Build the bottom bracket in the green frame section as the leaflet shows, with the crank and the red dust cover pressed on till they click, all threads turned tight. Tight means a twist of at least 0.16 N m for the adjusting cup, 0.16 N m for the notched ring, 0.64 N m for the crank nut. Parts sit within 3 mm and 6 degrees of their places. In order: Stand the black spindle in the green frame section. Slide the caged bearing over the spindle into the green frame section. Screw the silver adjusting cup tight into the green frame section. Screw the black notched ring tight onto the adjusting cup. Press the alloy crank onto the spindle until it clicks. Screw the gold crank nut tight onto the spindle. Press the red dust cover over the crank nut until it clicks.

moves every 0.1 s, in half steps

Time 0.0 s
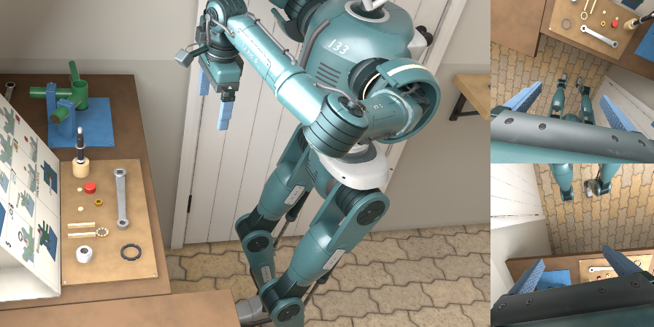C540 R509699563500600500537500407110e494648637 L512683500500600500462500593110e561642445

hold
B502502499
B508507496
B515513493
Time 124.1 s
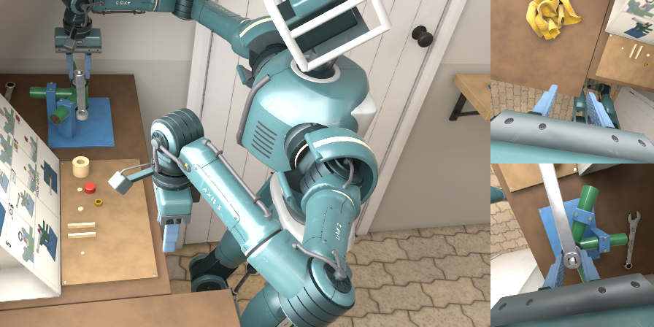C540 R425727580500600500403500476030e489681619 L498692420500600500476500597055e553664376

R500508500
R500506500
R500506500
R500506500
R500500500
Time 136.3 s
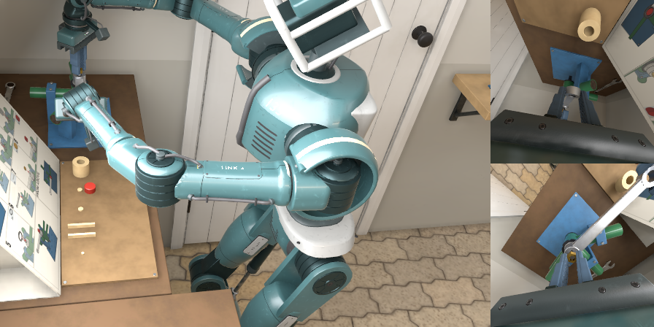C540 R425722580500600500456500410016e488681619 L435728540483571568403500475026e492682444

R501502501501622499500
R501502501501620499500
R501502501501620499500
R501502501501622499500e501496501
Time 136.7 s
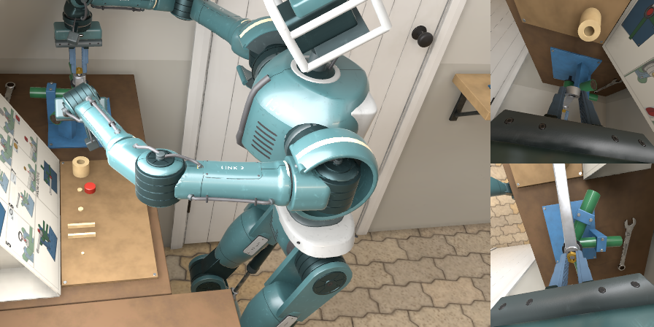C540 R425722580500600500402500478016e488682619 L435728540483571568403500475026e492682444

R501502501501620499500
R503502500501620499500
R503502500501622499500
R503502500501620499500
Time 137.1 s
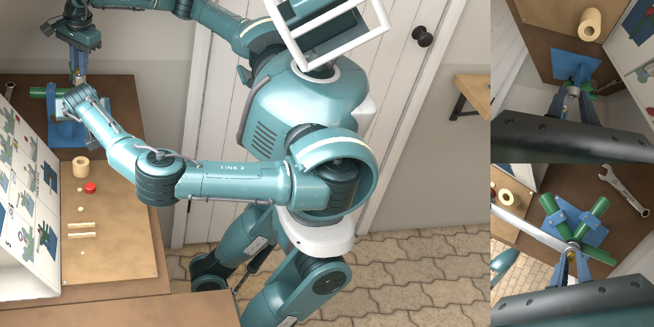C540 R425722580499600500421500562016e489681619 L435728540483571568403500476026e492682444

R503502500499620499500
R503502500499620499500
R503502500500622497500
R503502497500620497500
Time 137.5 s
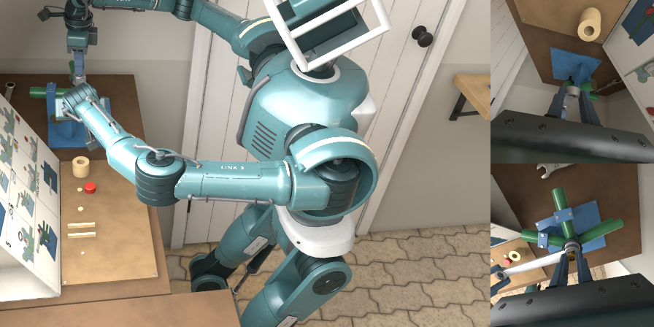C540 R425722580499600500498500600016e489682619 L435728540483571568403500476026e492682444

R503502497500620497500e500496500
R503502497501620499500
R501502499500620500500 L500500500
R501502499499620499500
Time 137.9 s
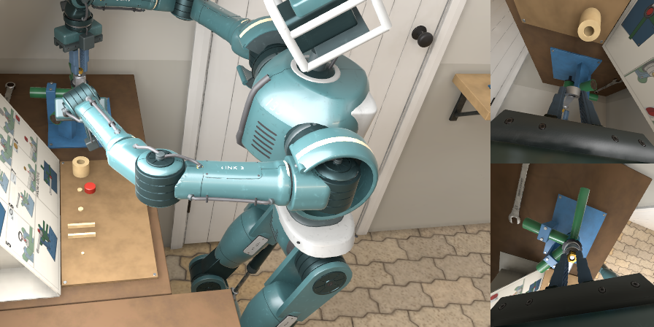C540 R425722580499600500576501565016e489682619 L435728540483571568403500476026e492682444

R501502499499620499500
R500502497500620497500
R500502497500620497500
R501502499499622499500
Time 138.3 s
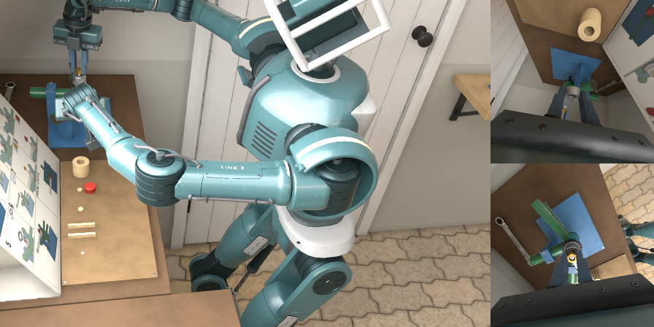C540 R425722580499600500599501484016e488683618 L435728540483571568403500476026e492682444

R501502499500614500500
R501502499499572499500
R501502499499526499500
hold
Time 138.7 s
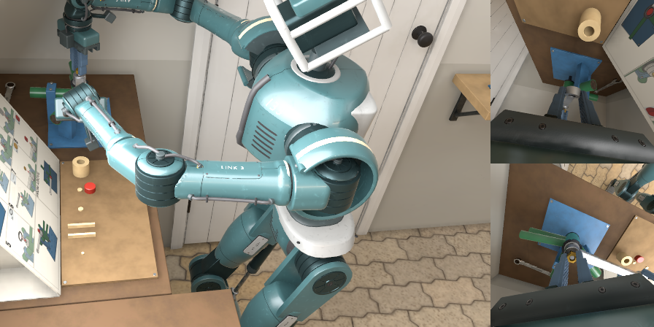C540 R425722580499600500576501435016e488683618 L435728540483571568403500476026e492682444

hold
R500500500500500500500
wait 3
R500500500500500500511
hold
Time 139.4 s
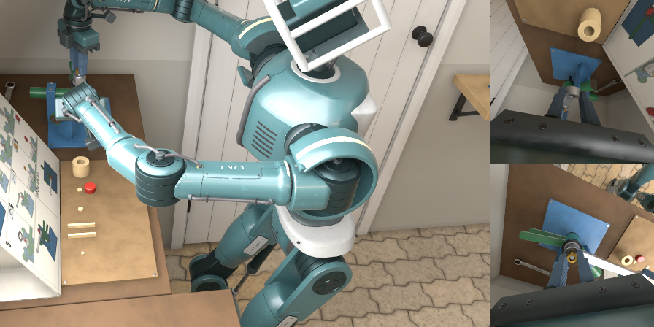C540 R425722580499600500575501434024e488683618 L435728540483571568403500476026e492682444

hold
hold
R500500500500496500500
R500500500499462499500
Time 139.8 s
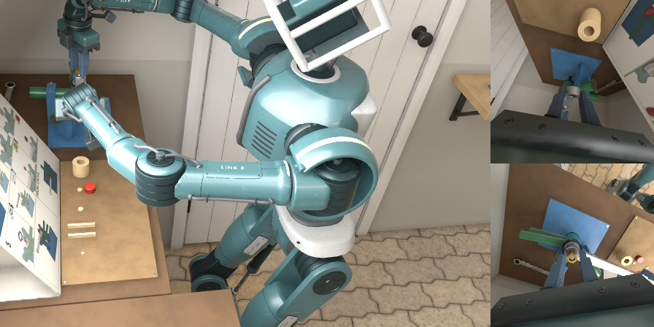C540 R425722580499600500578501437027e488683618 L435728540483571568403500476026e492682444

R500502500500418497500
R500502500500392500500
R501500499500386500500
R501500501500384500500
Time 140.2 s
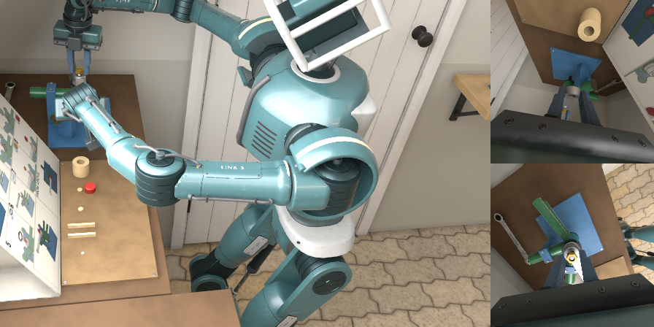C540 R425723580500600500600500510027e488683618 L435728540483571568403500476026e492682444

R500500500500386500500
R500500500500386500500
R500500500500386500500
R500500500499386499500
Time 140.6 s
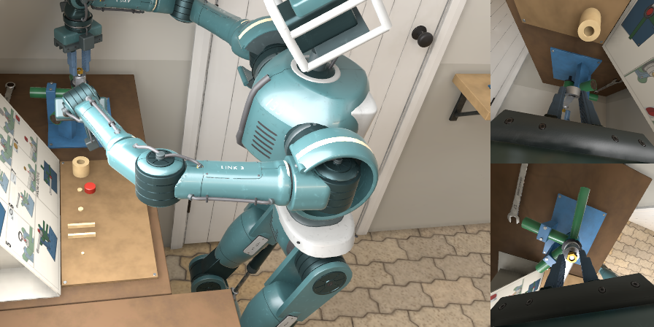C540 R425723580500600500560500580027e488683618 L435728540483571568403500476026e492682444

R500500500499386499500
R500500500500386500500
R500500500499384501500e503494503
R500500500500384500500
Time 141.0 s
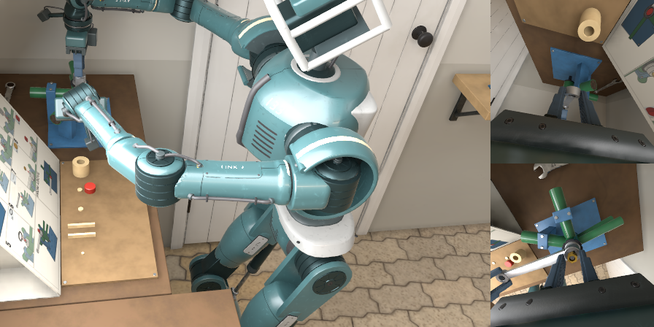C540 R425723580500600500480500598027e488683618 L435728540483571568403500476026e492681444

R500500500500386500500
R500500500500386500500
R500500500499386499500
R500500500499386499500
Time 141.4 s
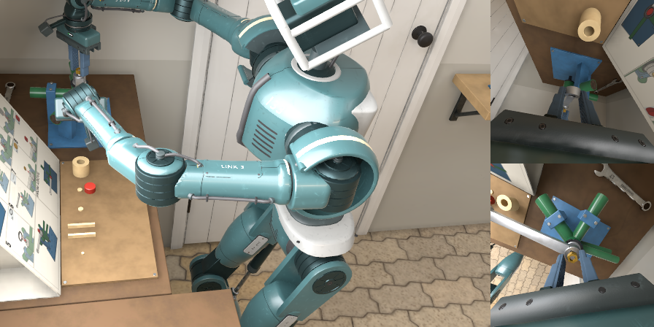C540 R425723580500600500414500551027e488682618 L435728540483571568403500476026e492681444

R500500500500386500500
R500500500500384500500
R500500500500388500473
R500500500499424499500
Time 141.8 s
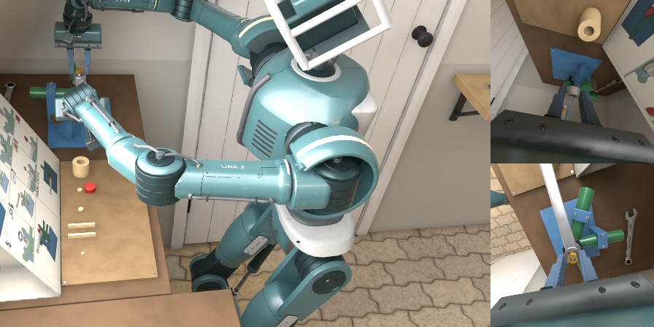C540 R425723580500600500404500473022e488682618 L435728540483571568403500476026e492681444

R500500500499468499500
hold
R500500500500504500500
R500500500500538500500
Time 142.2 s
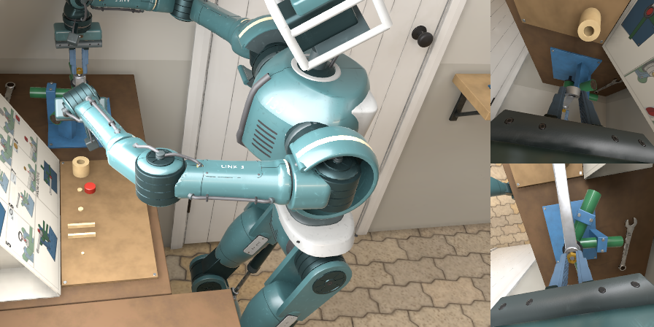C540 R425723580500600500405500470016e488682618 L435728540483571568403500476026e492681444

R500500500500582500500e503496503
R500500500500608500500
R501500501500614500500
R501500501500614500500
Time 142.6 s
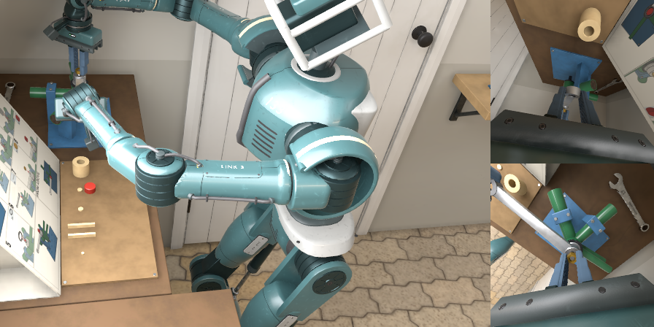C540 R425723580500600499411500546016e489682619 L435728540483571568403500476026e492681444

R503500500501614499500
R503500500501614499500
R503500500501614499500
R503500500501614499500
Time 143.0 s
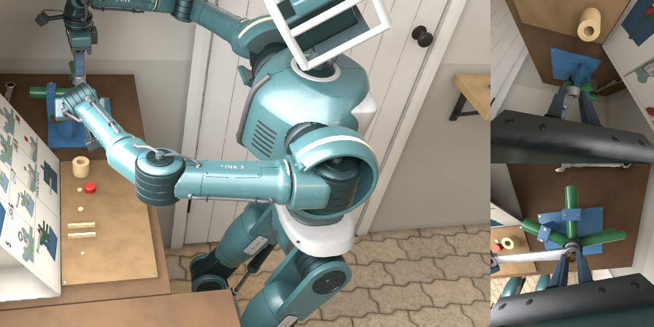C540 R425723580499600500474500597016e489683619 L435728540483571568403500476026e492681444

R503500500501614499500e501498501
R503500500501614499500
R503500500500614497500
R501500499499614499500
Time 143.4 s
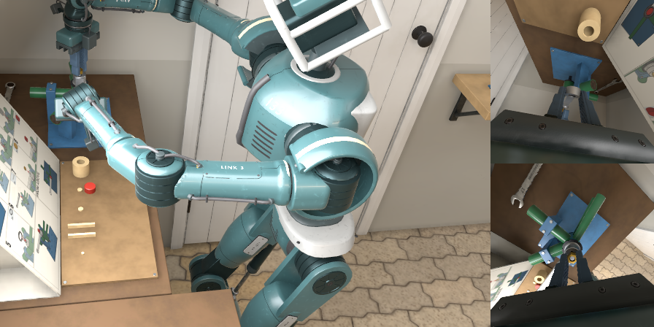C540 R425723580499600500554500584016e489683619 L435728540483571568403500476026e492682444

R501500499500614500500
R501500499500614500500
R501500499499614499500
R501500499499614499500e500498500
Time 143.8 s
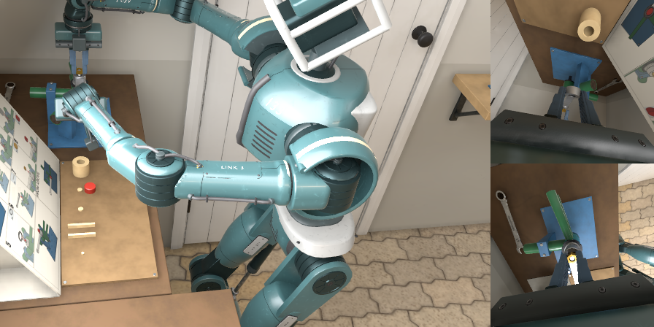C540 R425723580499600500599501516016e489684618 L435728540483571568403500476026e492682444

R501500499501614499500
R501500499501614499500
R501500499499612499500
R501500499499578499500
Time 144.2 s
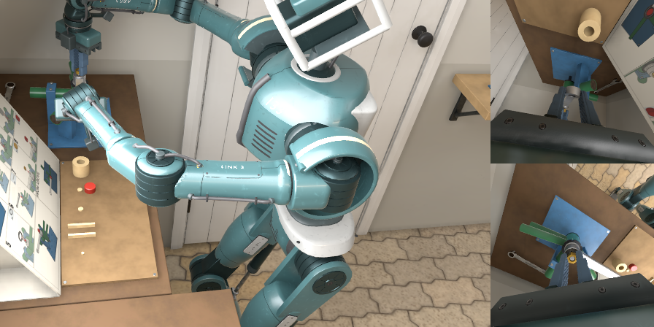C540 R425723580499600500580501440016e488684618 L435728540483571568403500476026e492682444

hold
R501500499499506499500
hold
hold
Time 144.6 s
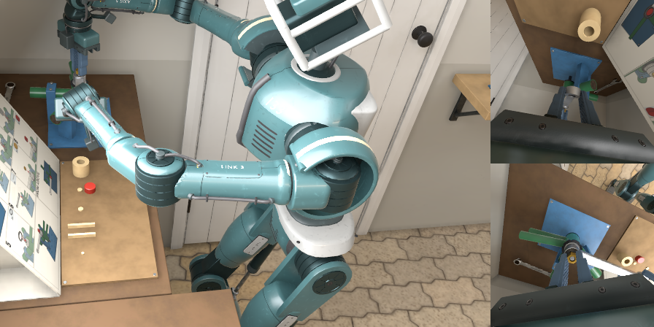C540 R425723580499600500576501435016e488684618 L435728540483571568403500476026e492681444

R501500499499500499511
hold
hold
hold
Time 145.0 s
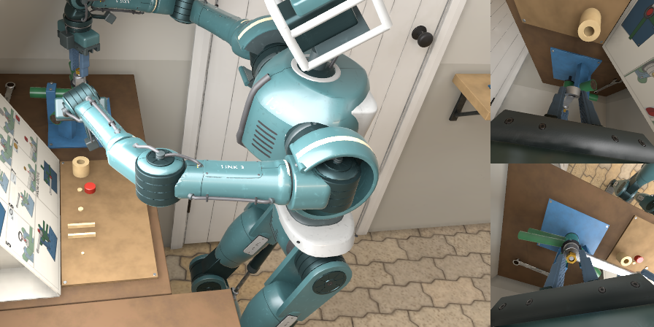C540 R425723580500600500576500435027e488684618 L435728540483571568403500476026e492681444

R499500501500496500500
R499500501500460500500
R500500500500414500500
R500500500500388500500
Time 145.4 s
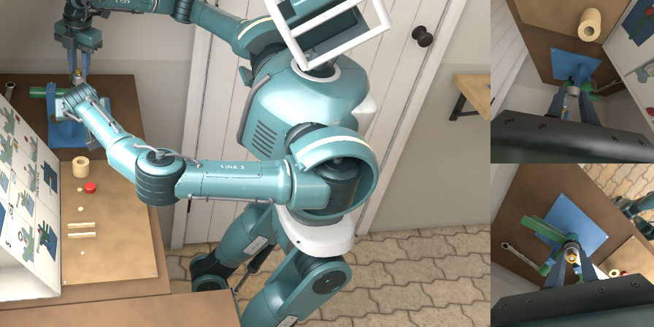C540 R425723580500600500595500470027e488684618 L435728540483571568403500476026e492681444

R500500500500382500500
R500500500500380500500e499490501
R500500500500380500500
R501498501500382500500
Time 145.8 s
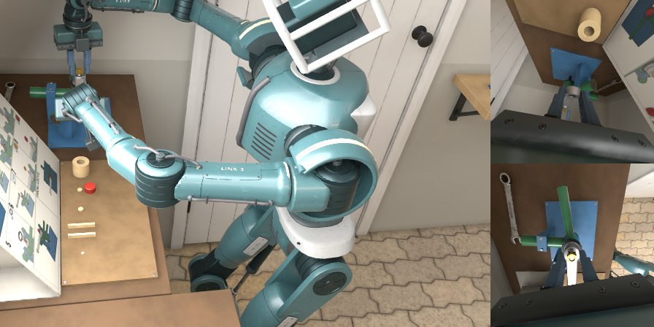C540 R425723580500600500584500554027e488683618 L435728540483571568403500476026e492682444

R500498500499382499500
R500500500499382499500
R500502500500380500500
R500502500499380501500
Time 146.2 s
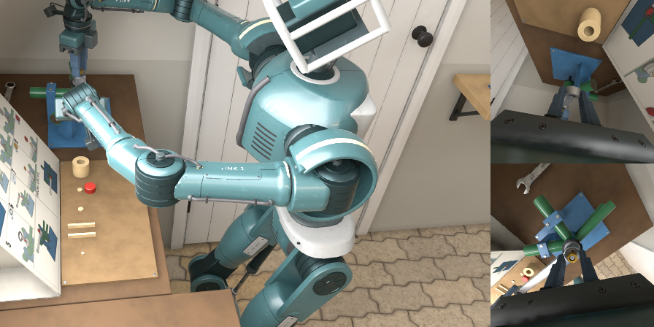C540 R425723580500600500513500599027e488683618 L435728540483571568403500476026e492682444

R500500500499382501500
R500498500500380500500
R500500500500380500500
R500500500499380499500
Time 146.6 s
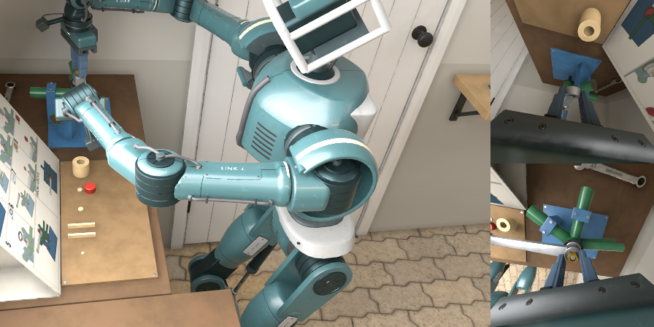C540 R425723580500600500432500573027e488683618 L435728540483571568403500476026e492682444

R500500500499382499500e501492501
R500500500500382500500
R499500501500380500500
R500502500500382500500
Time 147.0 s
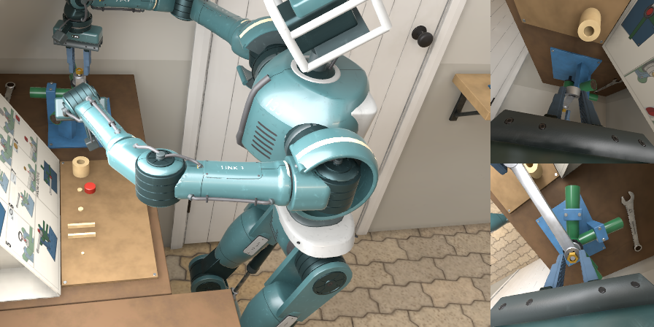C540 R425723580500600500400500495027e488682618 L435728540483571568403500476026e492682444

R500500500500382500500
R500500500500382500500
R500500500499380499500
R500500500499380499500
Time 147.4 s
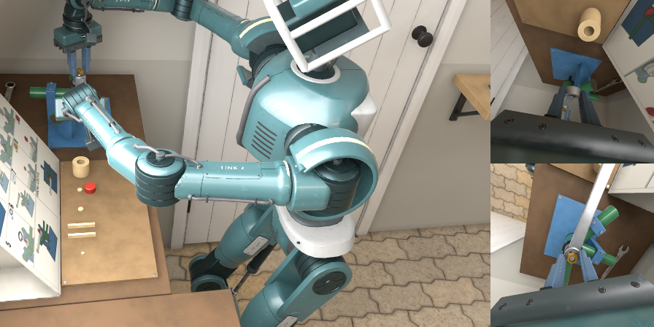C540 R425723580500600500440500420027e488682618 L435728540483571568403500476026e492682444

R500500500500384500473
R500500500500422500500
R500500500500466500500
hold
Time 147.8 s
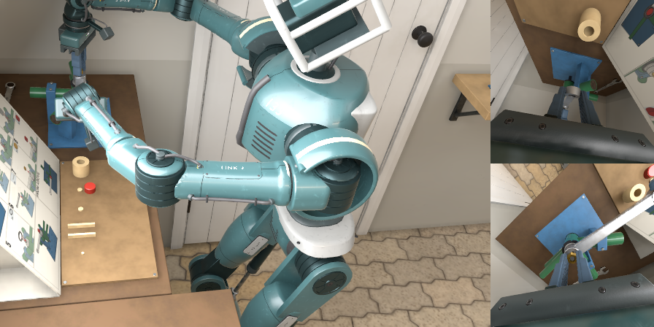C540 R425723580500600500482500402016e488682619 L435728540483571568403500476026e492682444

R500500500500504500500
R500500500500542500500
R500500500500588500500e501496501
R500500500500614500500
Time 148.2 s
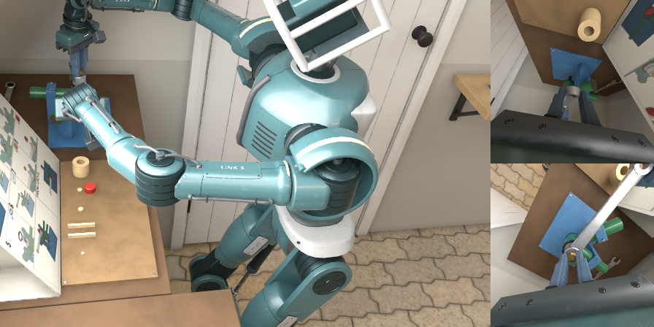C540 R425723580500600500444500417016e488682619 L435728540483571568403500476026e492682444

R500500500500622500500
R500500500500624500500
R501500501500622500500
R501500501500622500500
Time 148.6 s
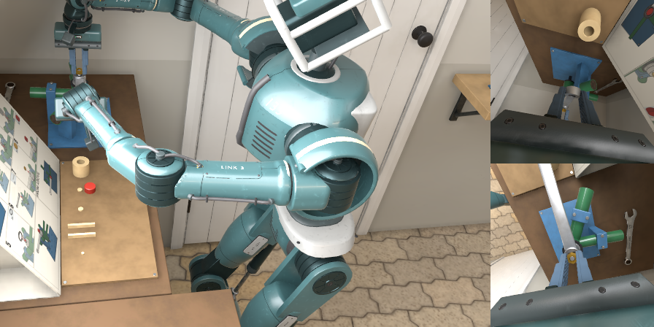C540 R425723580500600500400500492016e489682619 L435728540483571568403500476026e492682444

R501500501501624499500
R501500501501624499500
R501500501501622499500e500498500
R503500500500622500500
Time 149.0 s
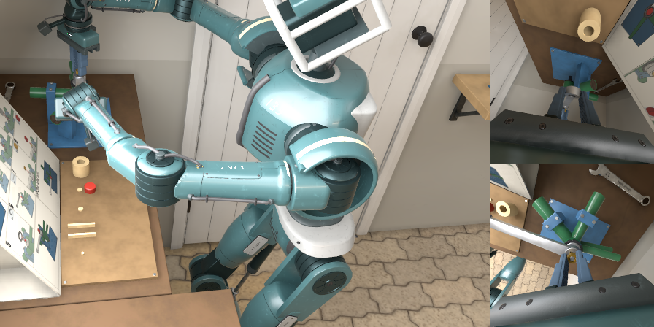C540 R425723580500600500432500573016e488683619 L435728540483571568403500476026e492682444

R503500500500624500500
R503500500500622497500
R503500500500622497500
R503500500500622500500
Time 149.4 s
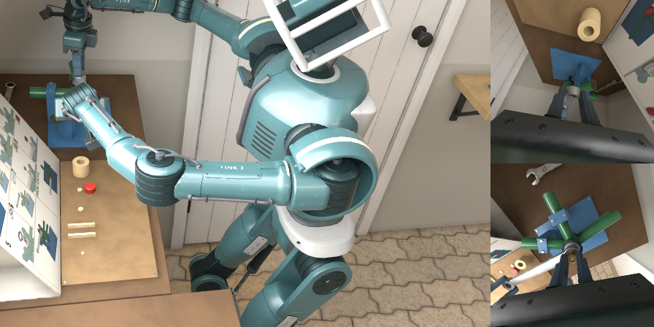C540 R425723580499600500515500599016e488683618 L435728540483571568403500476026e492682444

R503500500500622500500e501498501
R503500500500622497500
R501500499500622497500
R501500499501622499500
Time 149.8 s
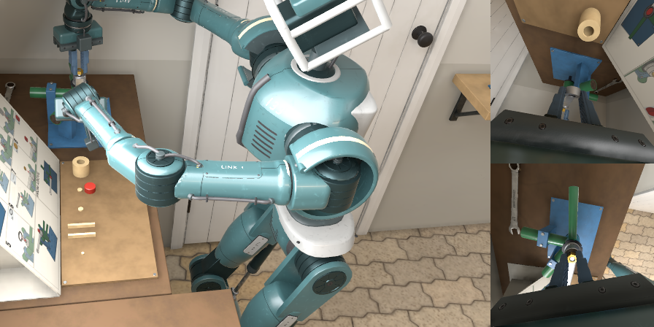C540 R425723580499600500586500550016e489683618 L435728540483571568403500476026e492682444

R501500499500620500500
R501500499500582500500
R501500499499534499500
hold
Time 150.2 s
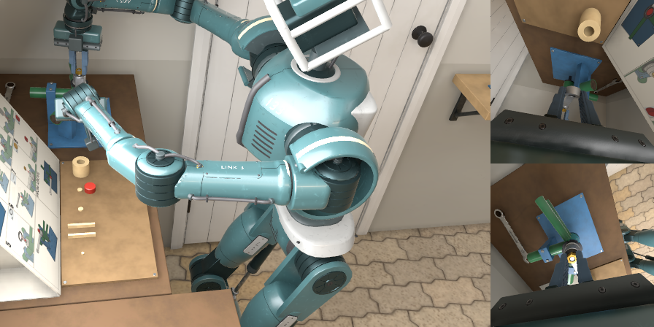C540 R425723580499600500600501504016e489684618 L435728540483571568403500476026e492682444

hold
R501500499501500499511
hold
R501500499499498499500
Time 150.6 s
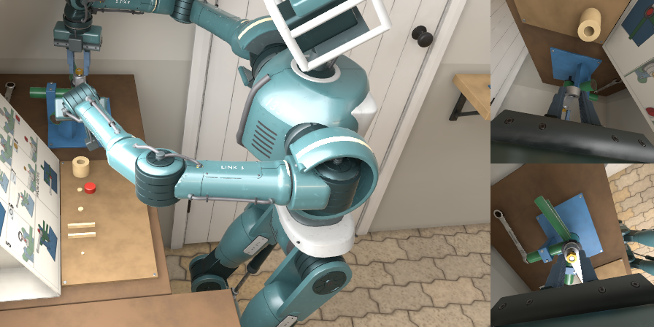C540 R425723580500600501600500504027e488684618 L435728540483571568403500476026e492682444

hold
R500500500500482500500
R500500500500440500500
R500500500500404500500
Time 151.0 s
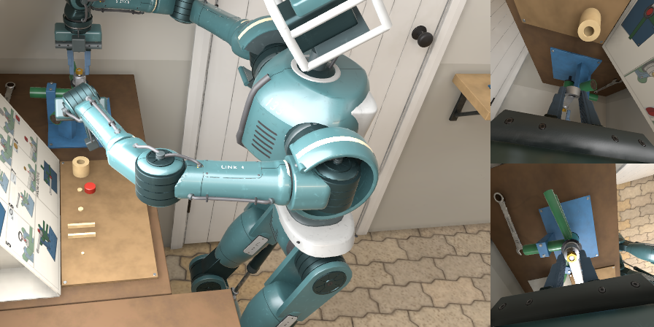C540 R425723580500600500595500533027e488684618 L435728540483571568403500476026e492682444

R499500501500388500500e503494503
R500500500500386500500
R500500500500386500500
R500500500499386499500
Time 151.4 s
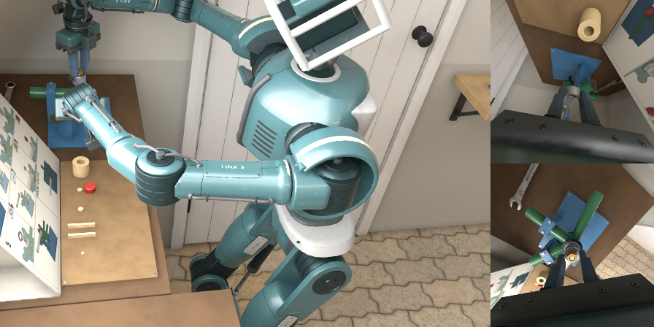C540 R425723580500600500540500592027e488683618 L435728540483571568403500476026e492681444

R500500500499384499500
R500500500500384500500
R500500500499386501500
R500500500500386500500
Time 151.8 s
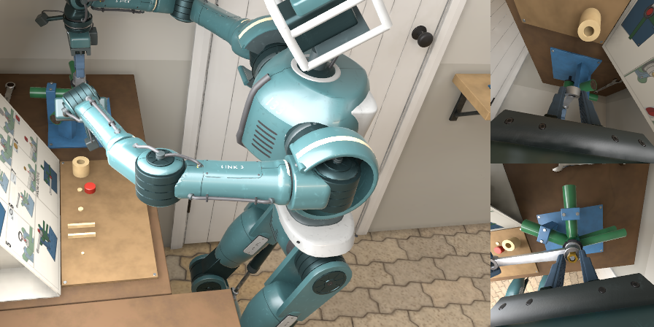C540 R425723580500600500458500591027e488683618 L435728540483571568403500476026e492681444

R500500500500386500500
R500500500500386500500
R500500500499386499500e503494503
R500500500499386499500
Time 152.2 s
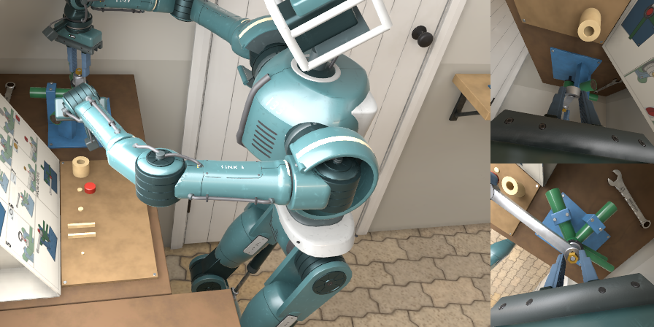C540 R425723580500600500405500530027e488683618 L435728540483571568403500476026e492681444

R500500500500384500500
R500500500500386500500
R500500500500386500500
R500500500499386499500
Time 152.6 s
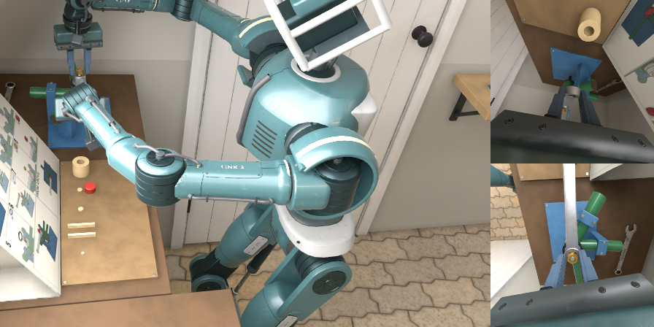C540 R425723580500600500414500449027e488682618 L435728540483571568403500476026e492682444

R500500500499386499500
R500500500500404500473
R500500500500446500500
R501500501500482500500
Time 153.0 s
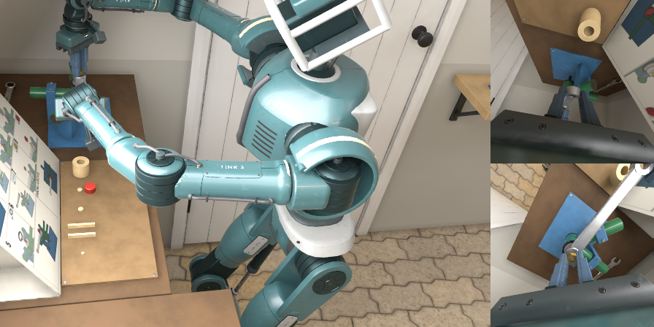C540 R425723580500600500454500411017e488682618 L435728540483571568403500476026e492681444

R500500500
hold
hold
R500500500500518500500
R500500500500560500500
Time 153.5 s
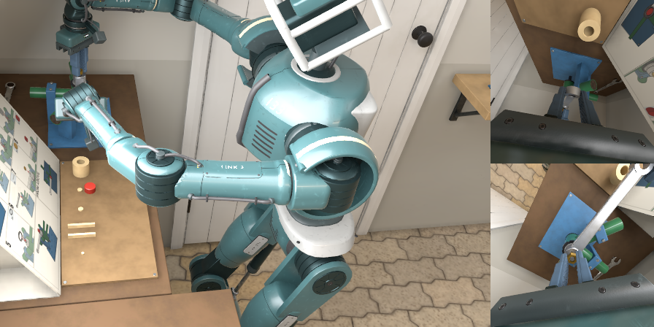C540 R425723580500600500450500414016e488682619 L435728540483571568403500476026e492681444

R500500500500594500500e501496501
R500500500500610500500
R501500501500612500500
R501500501500612500500
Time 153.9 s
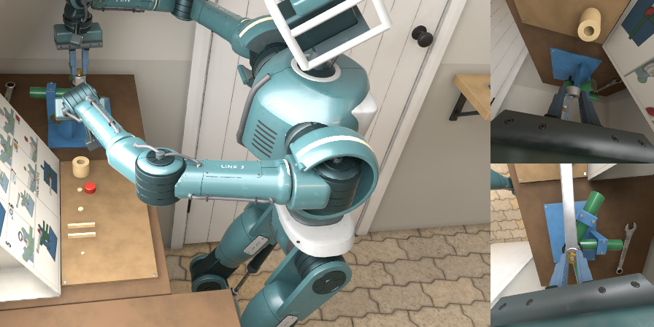C540 R425723580500600500404500470016e489682619 L435728540483571568403500476026e492681444

R501500501501612499500
R501500501501612499500
R501500501501614499500
R501500501501614499500
